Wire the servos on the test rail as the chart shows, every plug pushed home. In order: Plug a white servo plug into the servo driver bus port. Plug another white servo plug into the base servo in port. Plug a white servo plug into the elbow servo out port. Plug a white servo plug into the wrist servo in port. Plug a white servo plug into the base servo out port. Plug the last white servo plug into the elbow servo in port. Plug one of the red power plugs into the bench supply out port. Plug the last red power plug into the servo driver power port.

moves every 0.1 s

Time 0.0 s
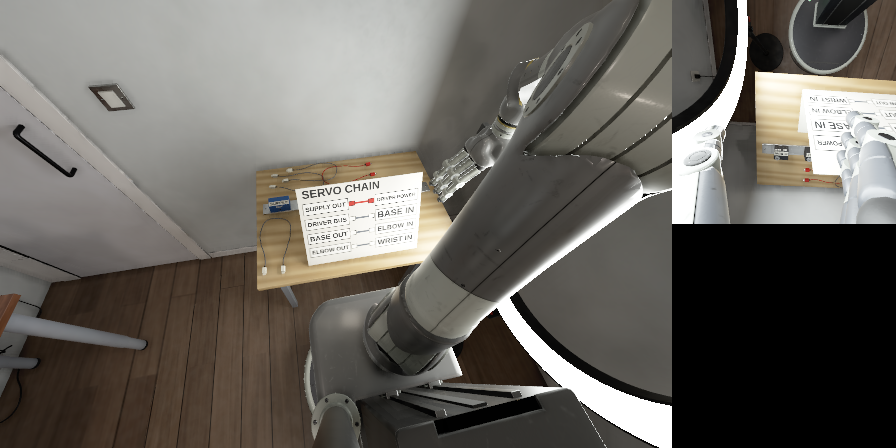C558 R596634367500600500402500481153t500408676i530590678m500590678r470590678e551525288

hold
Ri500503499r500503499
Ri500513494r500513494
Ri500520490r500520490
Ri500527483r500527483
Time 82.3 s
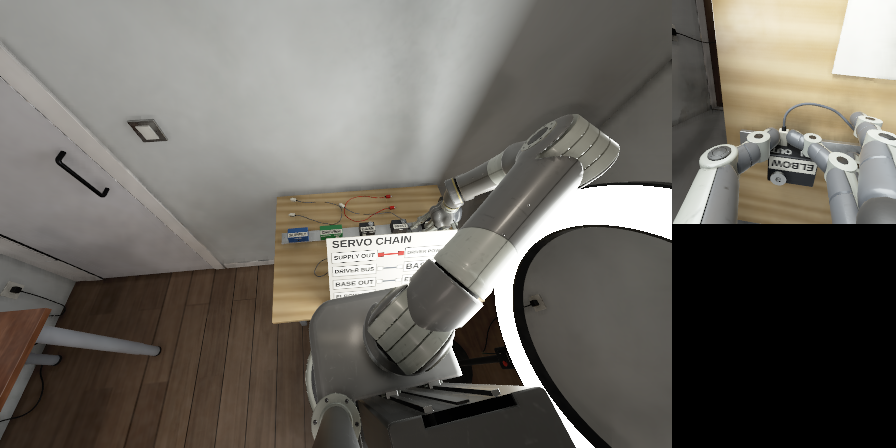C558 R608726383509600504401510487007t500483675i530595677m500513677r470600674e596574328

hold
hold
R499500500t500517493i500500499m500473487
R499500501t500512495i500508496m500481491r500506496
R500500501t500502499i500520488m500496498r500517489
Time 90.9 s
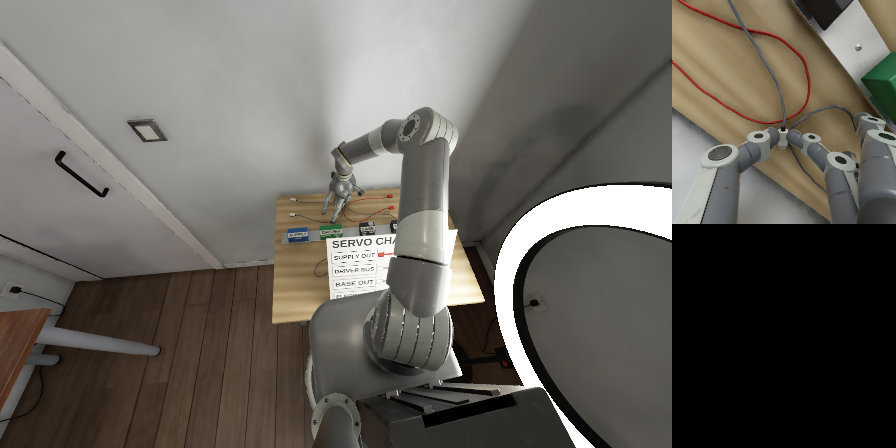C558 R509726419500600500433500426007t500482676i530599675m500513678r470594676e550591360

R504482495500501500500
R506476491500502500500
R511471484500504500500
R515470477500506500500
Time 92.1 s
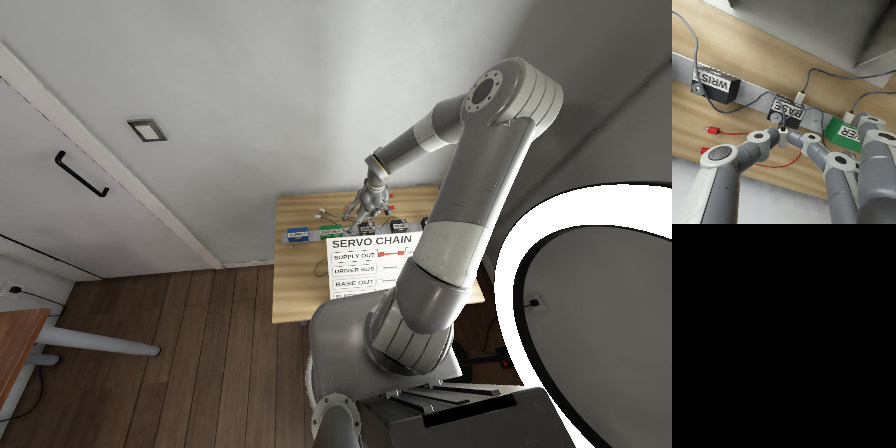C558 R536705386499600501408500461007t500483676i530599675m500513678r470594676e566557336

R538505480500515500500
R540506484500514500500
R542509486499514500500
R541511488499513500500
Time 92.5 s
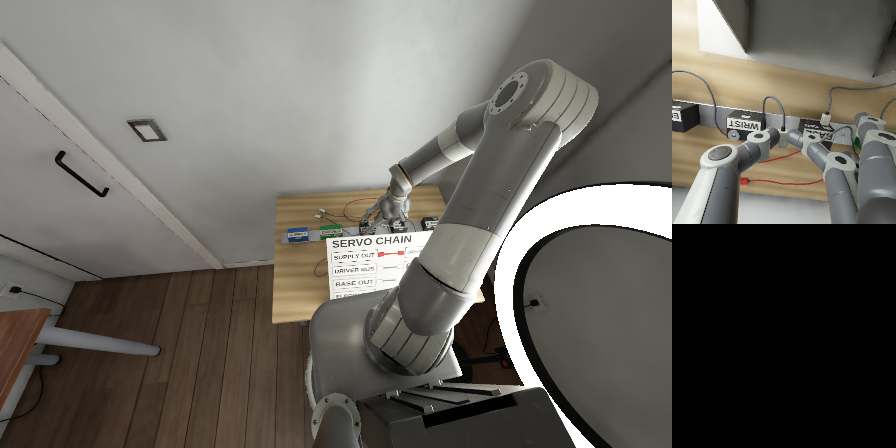C558 R552708380499600501402499480007t500483676i530599675m500513678r470594676e573555331

R540514490500511500500
R537517491501509500500
R529520493501507500500
R520521495500505500500
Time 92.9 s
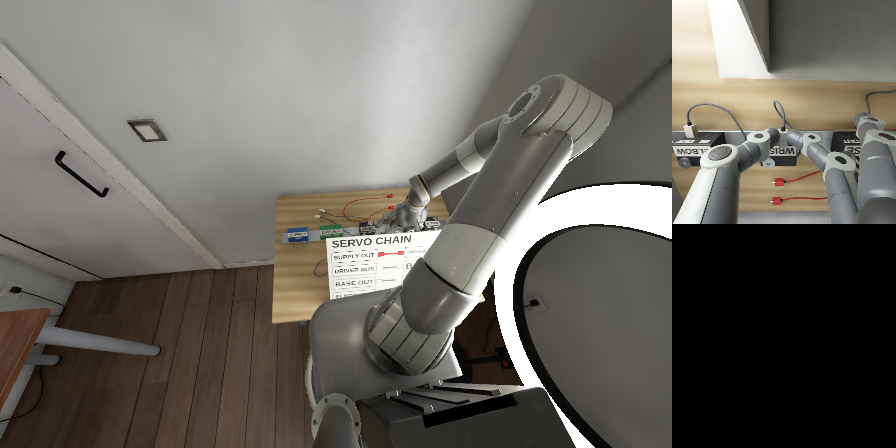C558 R568716376499600502400499494007t500483676i530599675m500513678r470594676e580559330

R510522497
R502521498500501499500
R498515500
R497509500
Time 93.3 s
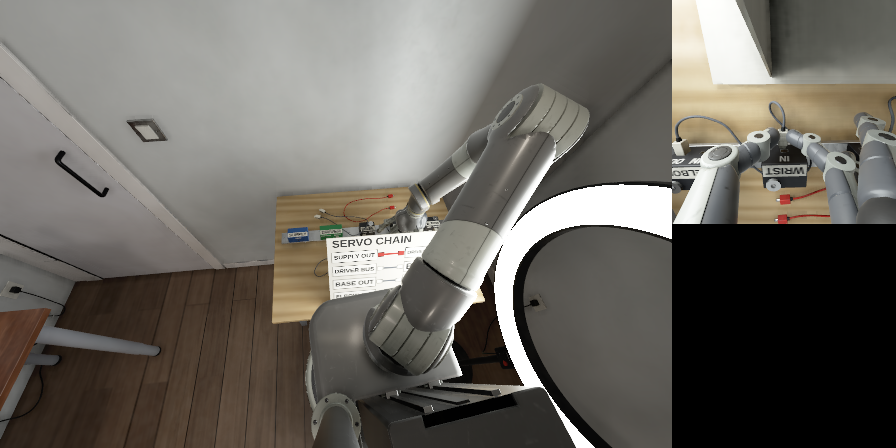C558 R570725375499600502400499497007t500483676i530599675m500513678r470594676e581565335

R498504500
hold
R500500500
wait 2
R500501502501500500500
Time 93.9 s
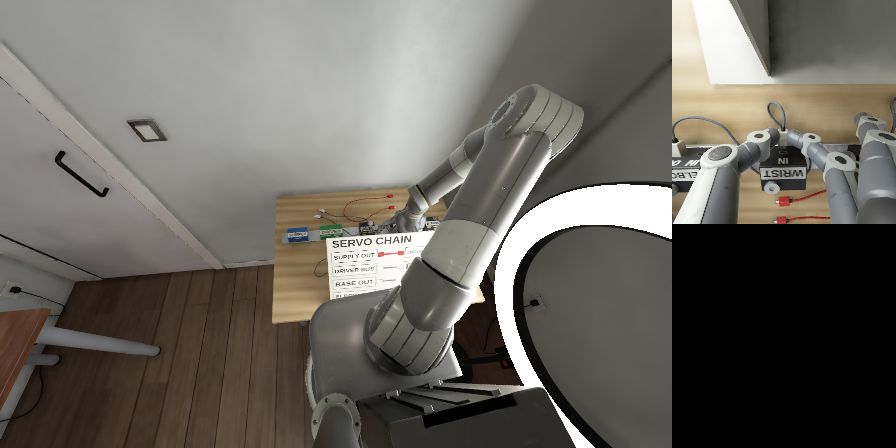C558 R570726375499600502400499497007t500483676i530599675m500513678r470594676e580566336

R499501503
R499501503501500500500
R499500503
R500500502
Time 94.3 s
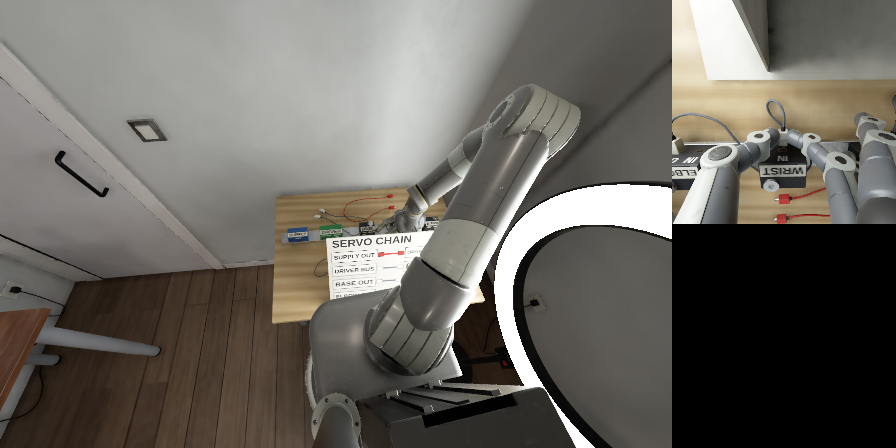C558 R570726376499600503400499497007t500483676i530599675m500513678r470594676e579566336

R500500501
hold
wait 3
R499499501
R498500503500500497500
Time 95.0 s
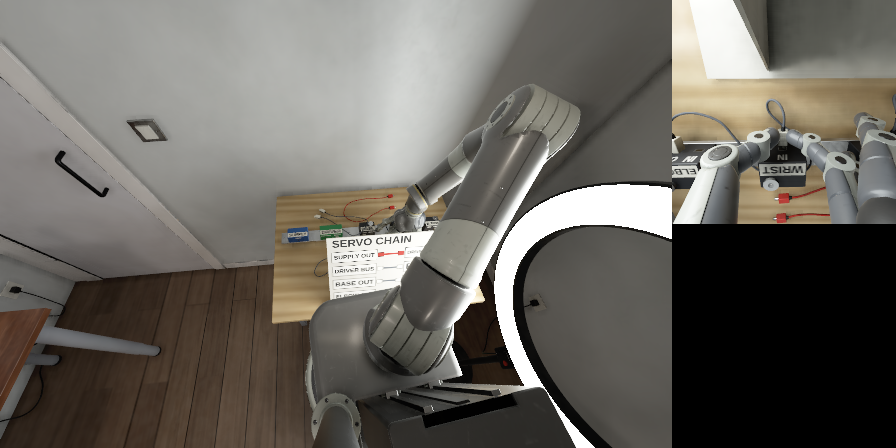C558 R569726377500600503400500497007t500483676i530599675m500513678r470594676e579566337

R498500504500500495500
R498500504500500496500
R499500504500500499500
R501500504500500505500
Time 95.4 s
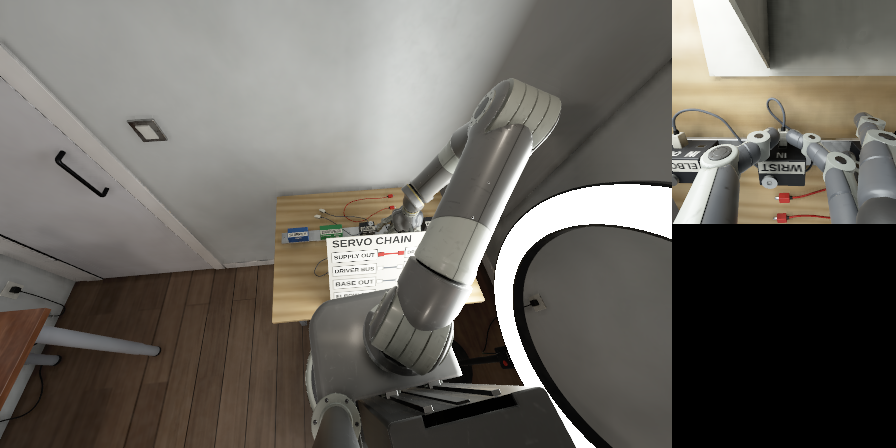C558 R569726378503600503400503497007t500482676i530599675m500513678r470594676e573565340

R502500505500500510500
R501500507
R500500508501500501500
R498500508501500497500
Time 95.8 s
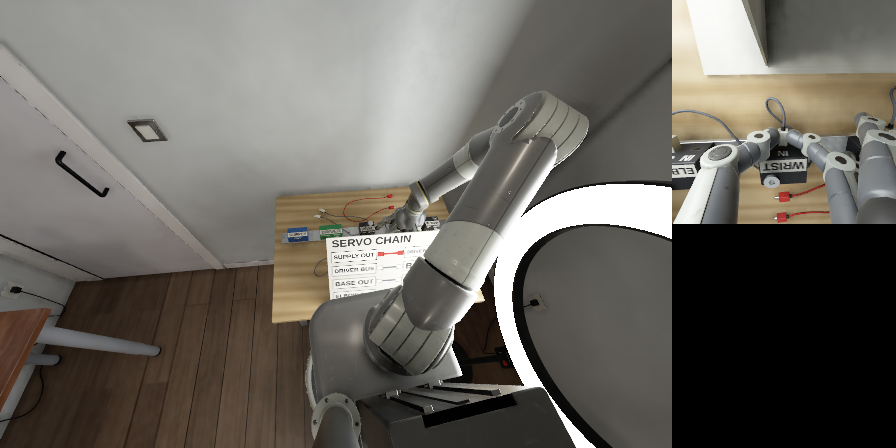C558 R569726379496600502400496498007t500483675i530599675m500513678r470594676e583568336

R498500508501499497500
R499500506
R499500506501500499500
hold
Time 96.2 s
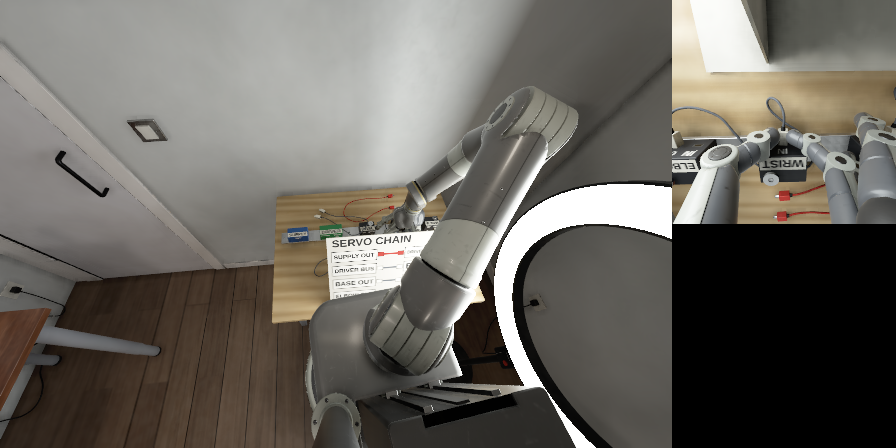C558 R569726379500600502400500498007t500482675i530599675m500513678r470594676e580567337

hold
hold
R499501503
R499501501
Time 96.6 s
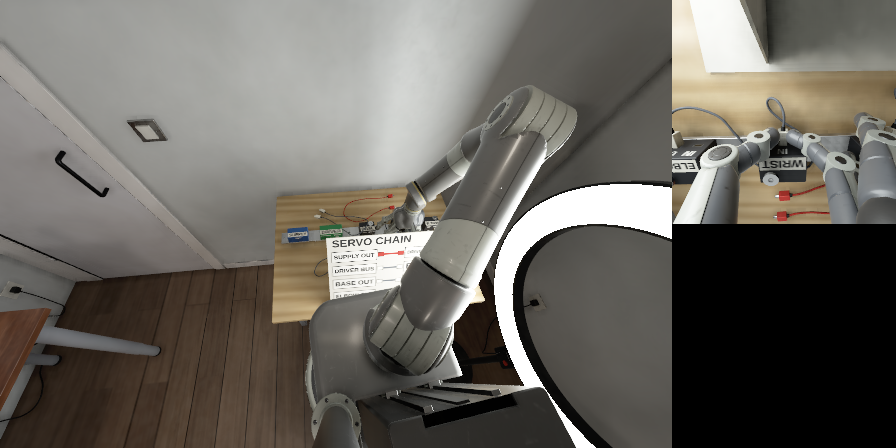C558 R569726379500600502400500498007t500482675i530599675m500513678r470594676e579567338

R500501499
R500500498
R500500498
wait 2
R500500500t500510496m500484493
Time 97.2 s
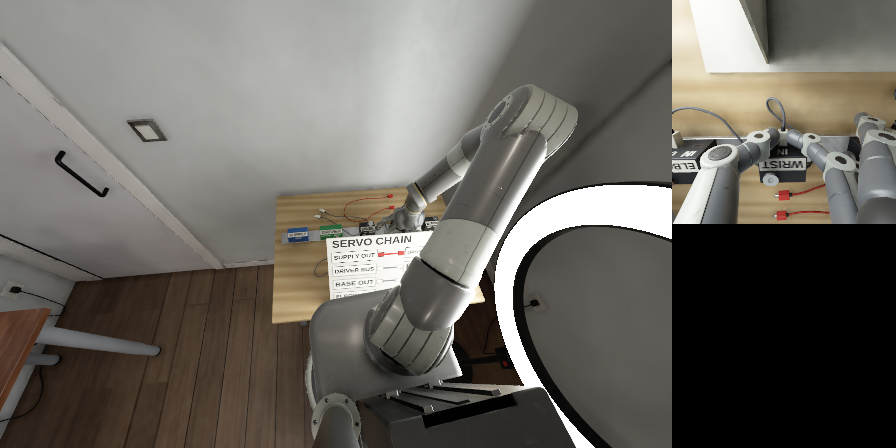C558 R569726379500600503400500497007t500482675i530599675m500513678r470594676e579567337

R500500501t500499500m500499500
Rt500499500m500501500
R501499501t500498500m500503500
R501496500t500497500m500503500
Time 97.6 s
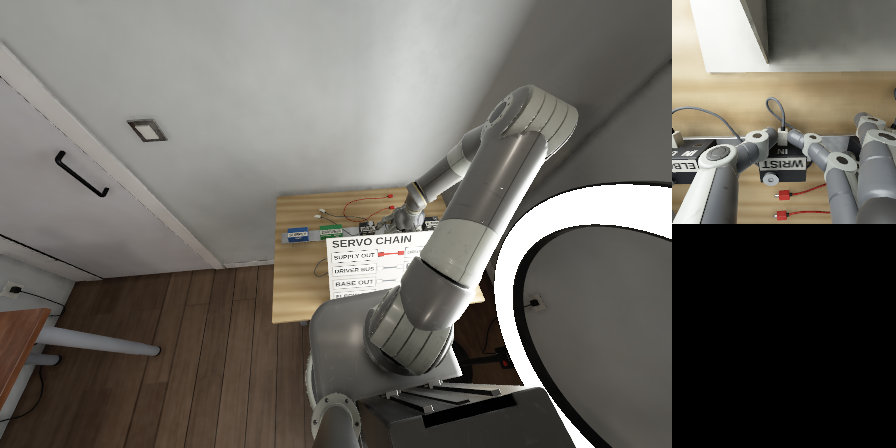C558 R570726379500600503400500497012t500480676i530599675m500515678r470594676e579567337

R502492499t500496500i500502499m500504500r500502499
R504490499t500498500i500507496m500504500r500509496
R506488499i500514491r500519490
R508482499i500514491r500517490e511490484
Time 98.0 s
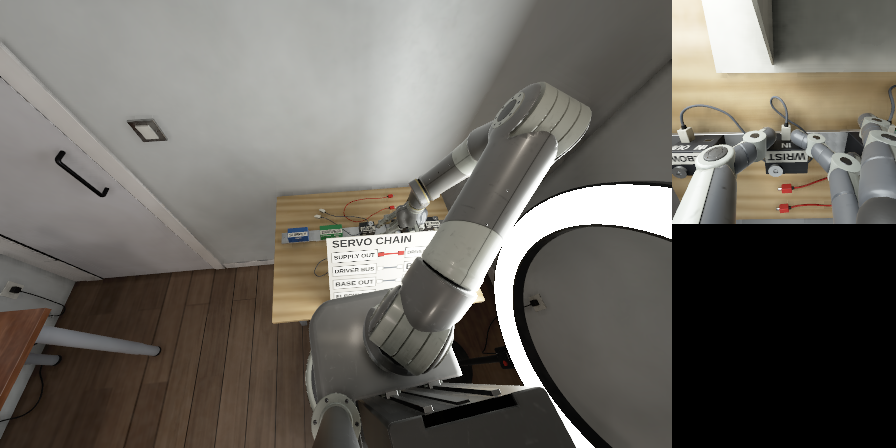C558 R571721379500600503400500497019t500477676i530606671m500520678r470603672e581564333

R507479500i500514490r500516490
R504483500i500512490r500512491
R499488501i500509492r500509493
R493489504500499501500i500506495r500506495
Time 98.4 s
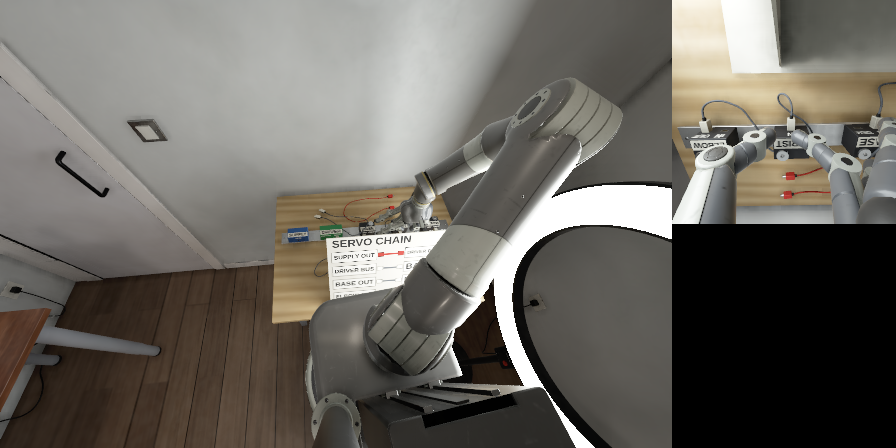C558 R573715379500600503400500497020t500477676i530620661m500520678r470620661e583559328

R487487507500498501500t500496500m500504500
R479489510499497500500
R470493514499496500500
R463499517499496501500
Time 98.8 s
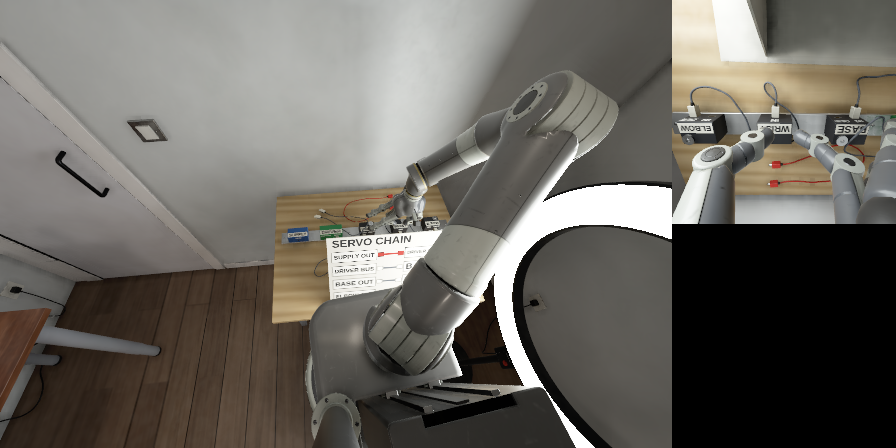C558 R564709383499600503400499493026t500474676i530625657m500524678r470625657e579558329

R457502519499496501500
R454504520500495501500
R453505520500495501500
R453506519500495501500
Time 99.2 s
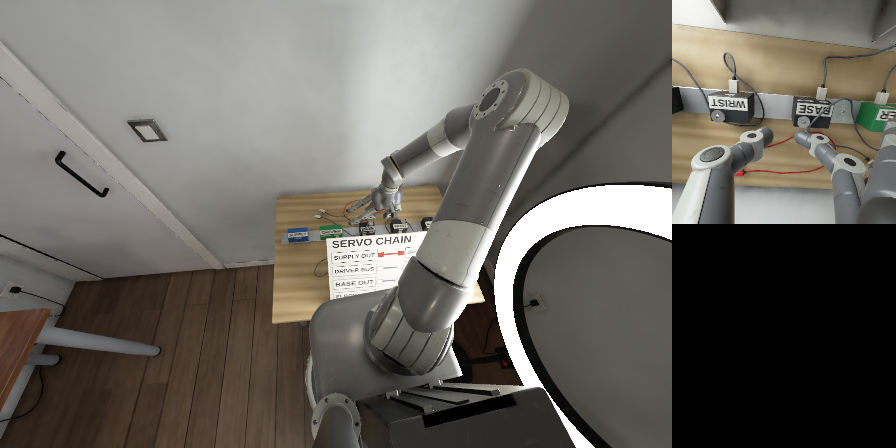C558 R544711392497600501401497486027t500473676i530624657m500524678r470625657e570562338

R453506519500494501500
R452506518500494501500
R451506519500495501500
R452506518500495500500
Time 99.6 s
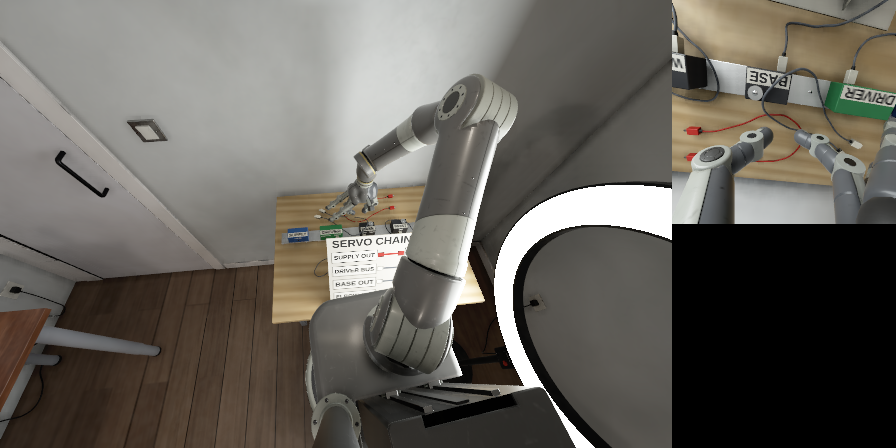C558 R525713399496600500402496478027t500473676i530624657m500524678r470625657e559568347

R452507517500495500500
R452507517500495501500
R453507516499494501500e478522515
R457508515500495501500
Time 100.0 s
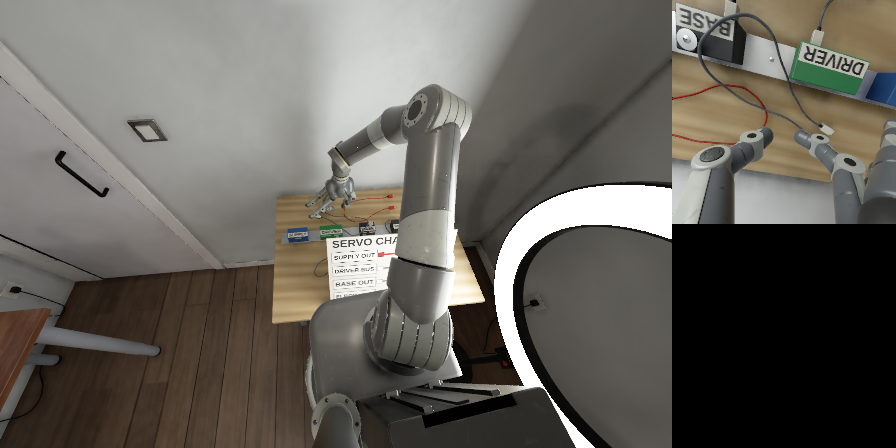C558 R501717407495600498405495469027t500473676i530624657m500524678r470625657e548577355

R461509513500496501500
R469510510500496501500
R479512507500497501500
R489510504
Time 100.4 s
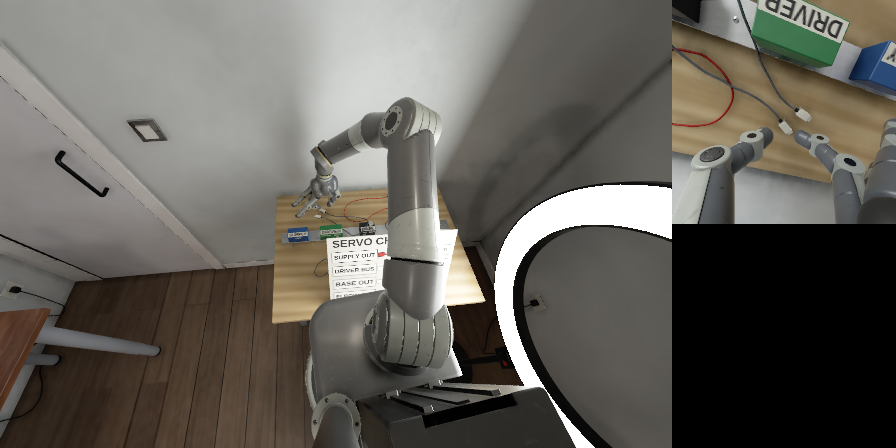C558 R486722412495600497407494464027t500473676i530624657m500524678r470625657e539586360

R495507502
R498504501501499500500
hold
hold
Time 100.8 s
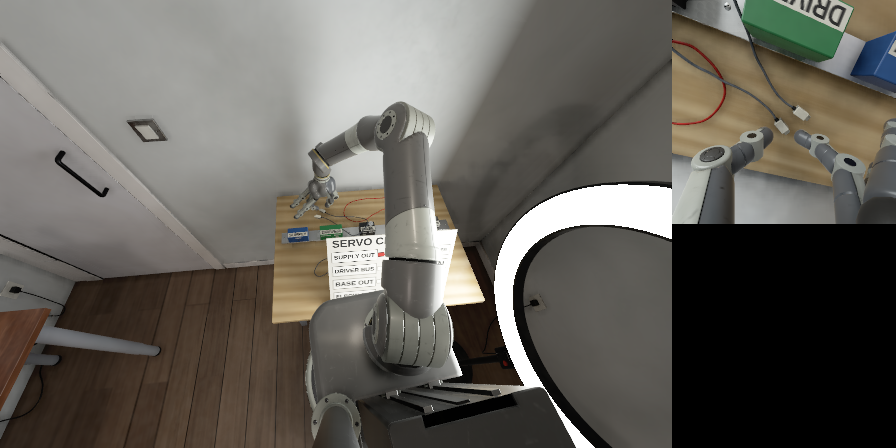C558 R485724413495600498407494463027t500473676i530624657m500524678r470625657e537588360

hold
R500503500500501500500
R500508500
R500512500500501500500
R500513500
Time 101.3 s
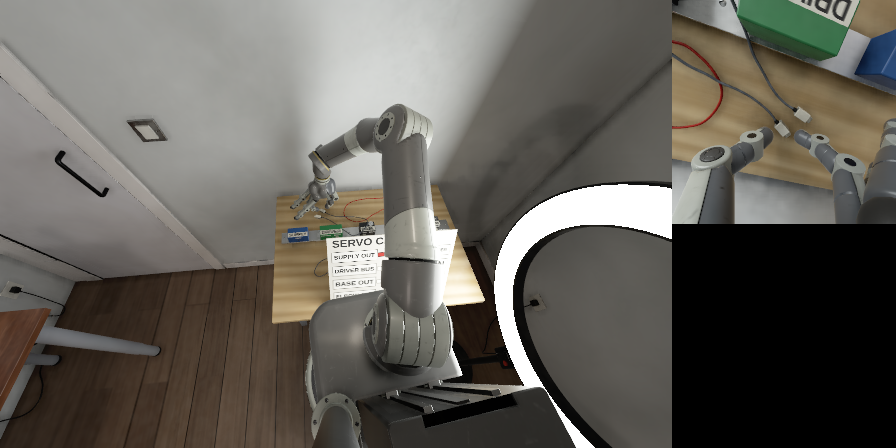C558 R485727413495600498407494464027t500473676i530624657m500524678r470625657e537590361

R500511499
R500508500
R501504500
hold
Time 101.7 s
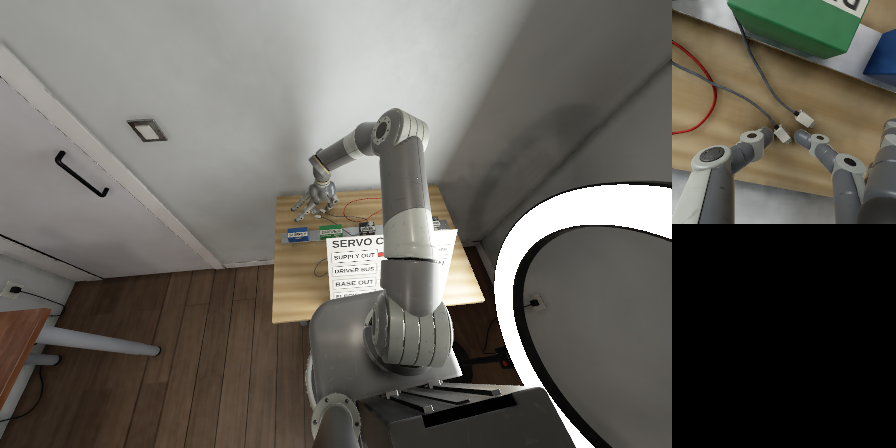C558 R485730413495600498407494464027t500474676i530624657m500524678r470625657e536592362

R500501500t500505500m500494500
hold
Rm500494500
Rt500502500m500499500
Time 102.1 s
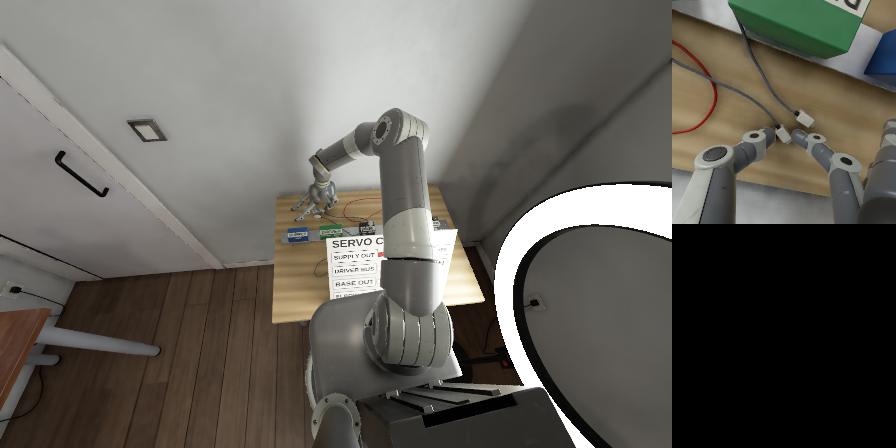C558 R485730413495600498407494464019t500477676i530624657m500519679r470625657e536592362

Rt500504499i500499501m500493498r500499501
Rt500507498i500495504m500488496r500496504
Rt500510497i500493506m500485494r500492507
Rt500509497i500493506r500491507
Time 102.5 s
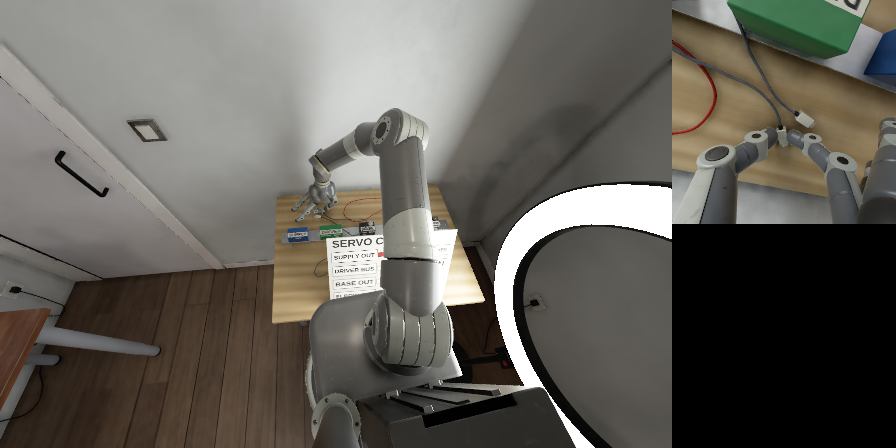C558 R485730413495600498407494464010t500480675i530620661m500513677r470621661e536592362

R500500502t500509497i500492506m500489496r500492506
R500500505i500492506r500492506
R499500511500501500500i500492506r500492505
R497500516i500492505r500492505
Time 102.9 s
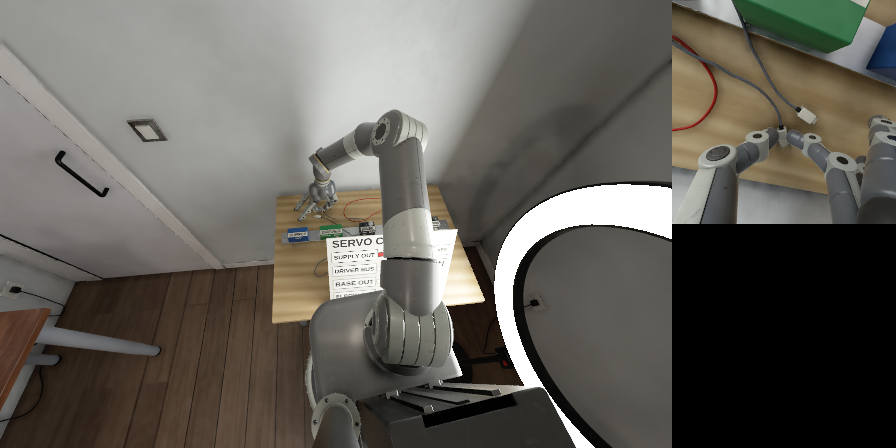C558 R485730415495600498406494465009t500481675i530612668m500513677r470610668e536594362

R497500517500501500500r500494504
R498500513i500497502r500493504
R499500507t500504499i500502499m500494498r500498501
Rt500499500i500503499m500499500r500503498
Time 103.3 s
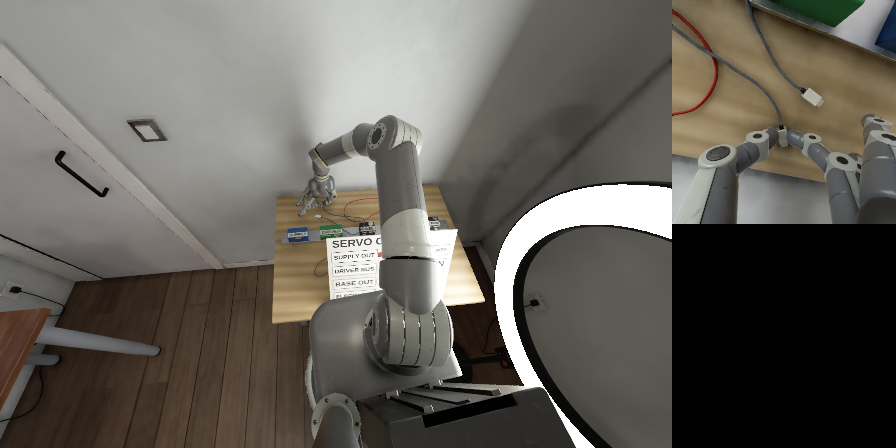C558 R484730421495600498406494466009t500481675i530607671m500513677r470602673e534597363

R500500501t500498500m500501500r500505497
Rt500497500m500503500
Rt500497500m500504500
Rt500494500i500505496m500508500r500505496
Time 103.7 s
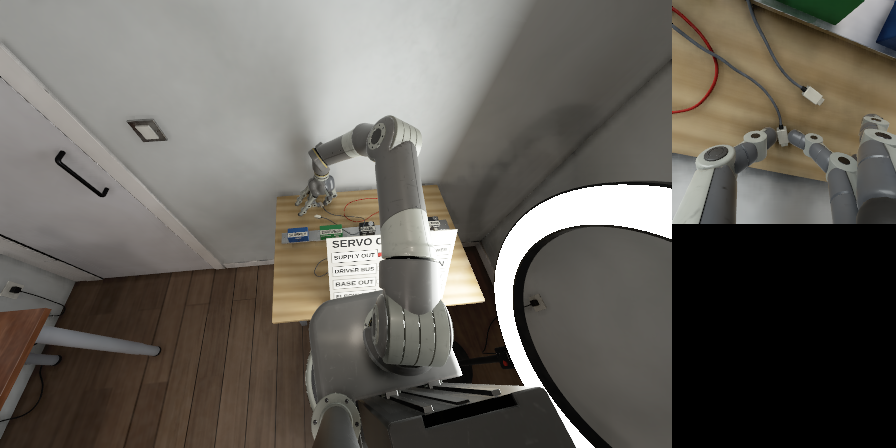C558 R484730421495600498406494466015t500478675i530607671m500516677r470607671e534597363

Rt500496500i500510493m500508500r500511492
Rt500496500i500509493r500514490
Ri500515488m500503501r500512491
Rr500507494
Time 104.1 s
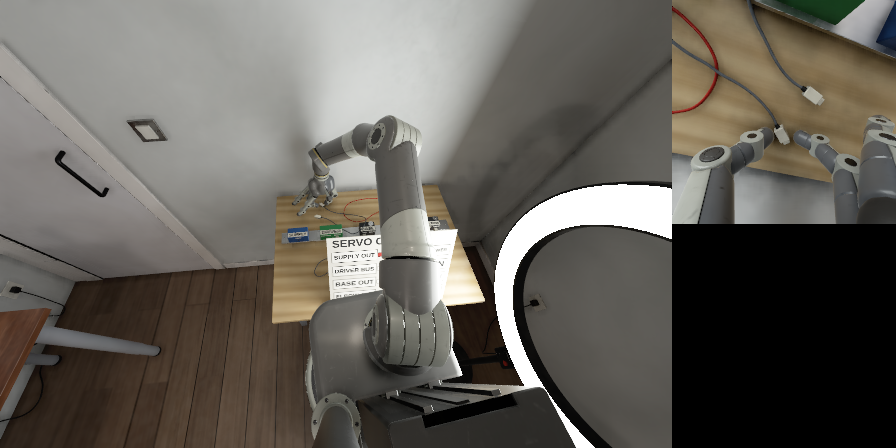C558 R484730421495600498406494466027t500474675i530613666m500524677r470620661e534597363

Rt500499501i500509492r500504497
R500499500i500508493
R500497500i500505496
R500494500
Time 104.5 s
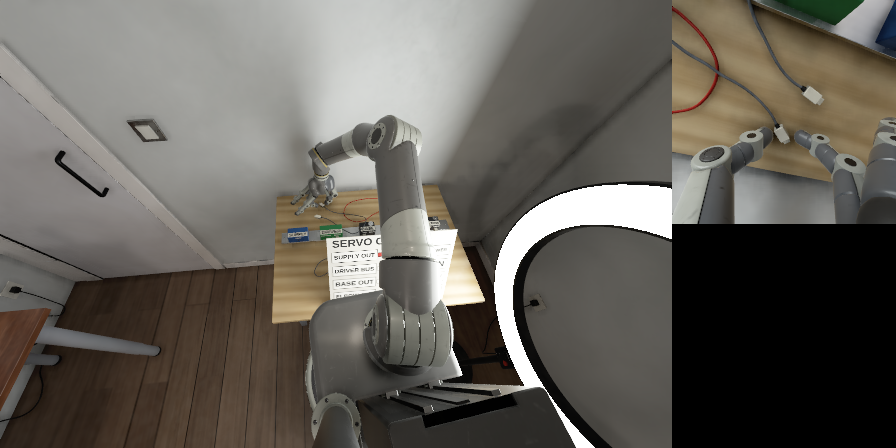C558 R484730421495600498406494466028t500473676i530623659m500524678r470624657e534597363

R500493499500499500500t500502499i500502498m500497499
R501495498500497500500t500506498i500499501m500492498r500497503
R501497497500492499500t500503499i500501499m500497499r500500499
R501495497501487498500t500505499i500498502m500495498r500498502
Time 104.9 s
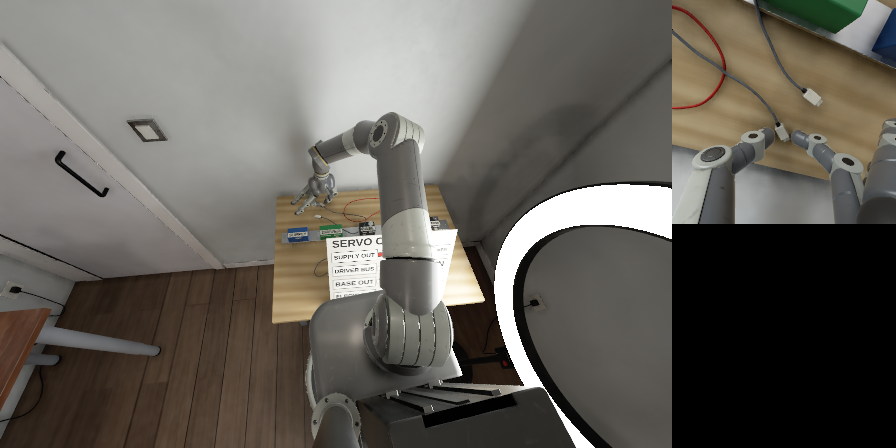C558 R484728421495600498408495462021t500476675i530624658m500520677r470623658e535595363

R501494496502484498500t500499501i500501499m500503501r500502498
R501493495502483498500
R501494495501486498500
R501497497500491498500
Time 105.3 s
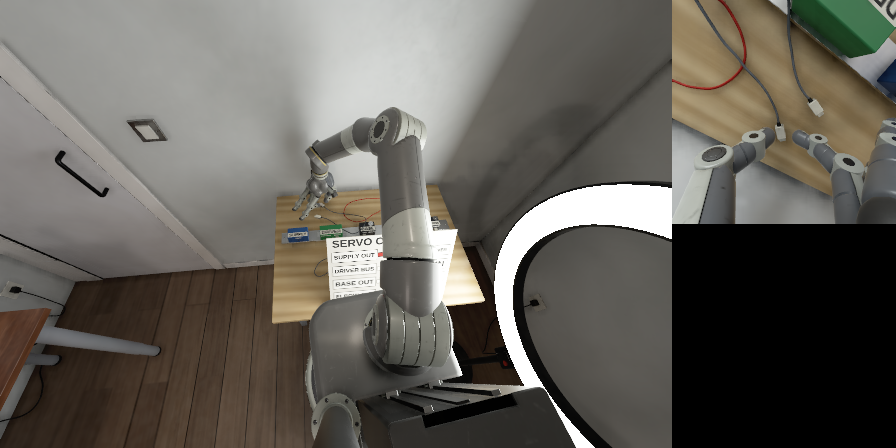C558 R485725419498600500419498441022t500476676i530623659m500521678r470622659e534591362

R500499499500495499500
R500499500
hold
hold
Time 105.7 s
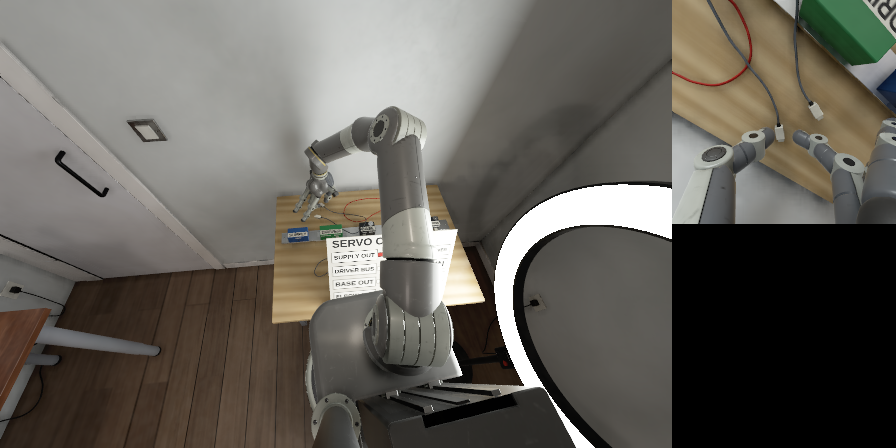C558 R485724418500600500423500436023t500476676i530623659m500522678r470622659e534591361

hold
R500501501500497500500
R501502502500494500500
R501504503500490500500e504507502
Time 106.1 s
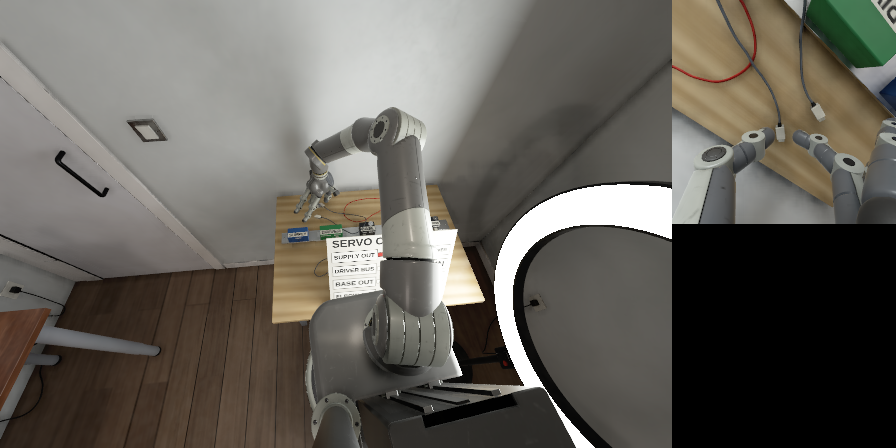C558 R485725419500600500428500431023t500476676i530623659m500522678r470622659e534592362

R501506504500487500500e504510503
R501509503500490500500e501510503
R501511502501495500500e498509503
R500511500e497507502
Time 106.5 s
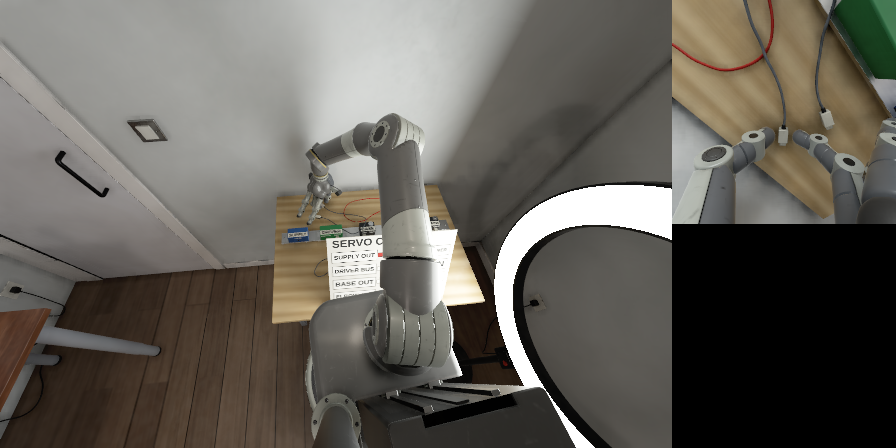C558 R485729420500600500437500422023t500476676i530623659m500522678r470622659e535596363

R500510499e500508502
R500505500500500500500e499504501
Re499502501
hold
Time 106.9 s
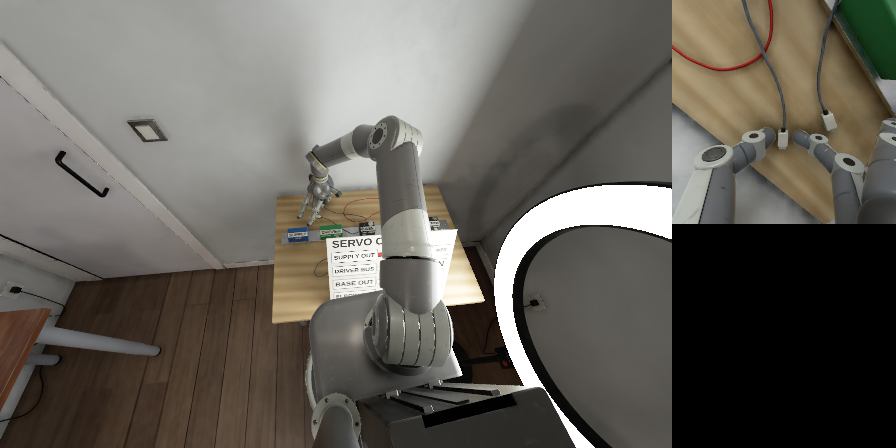C558 R485731420500600500437500422023t500476676i530623659m500522678r470622659e535598363

Rt500503500m500497500r500502498
Rt500504500m500496500
Rt500504500m500496500
Rt500504500m500496500r500503497
Rt500504500m500496500
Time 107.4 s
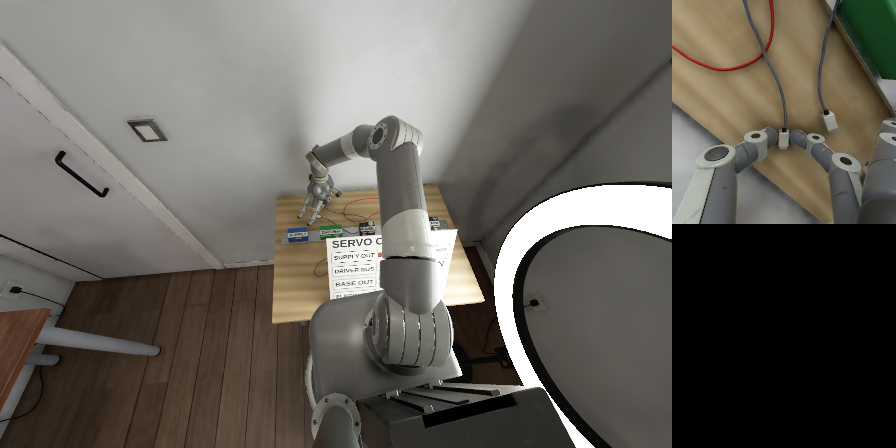C558 R485731420500600500437500422015t500479676i530623659m500518678r470621660e535598363

Rt500504500m500496500
Rt500505500m500496500
Rt500501500m500499500
Rt500505498i500500499m500492497r500502498
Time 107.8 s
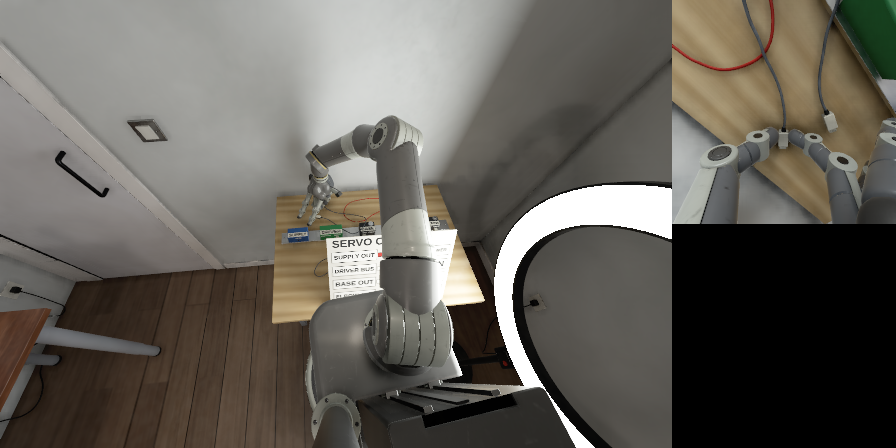C558 R485731420500600501437500422011t500481676i530623659m500516678r470621660e535597363

Rt500510496i500496503m500484493r500498502
Rt500513495i500493506m500480491r500494505
Ri500493505r500492506
Rt500514495i500495504r500492506
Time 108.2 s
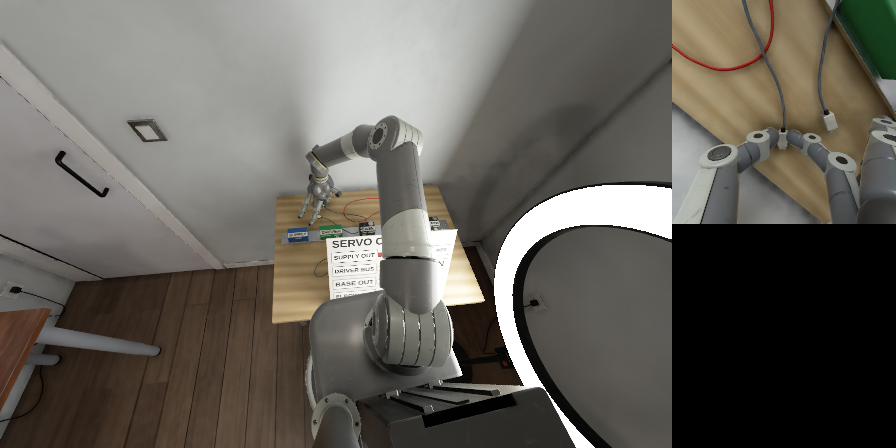C558 R485731420500600500437500422008t500482676i530614666m500513677r470616665e535598363

Ri500495503r500494504
Rt500513495i500494504r500494504
Rr500495503
Ri500494504r500494503
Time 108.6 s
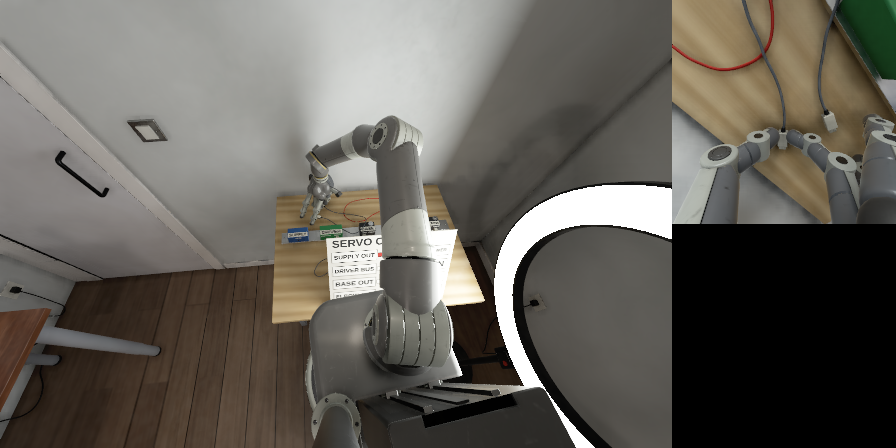C558 R485731420500600500437500422008t500482676i530607671m500513677r470607671e535598363

hold
Ri500497501r500495503
Ri500499500r500494503
hold
Rt500516493i500496502m500478490
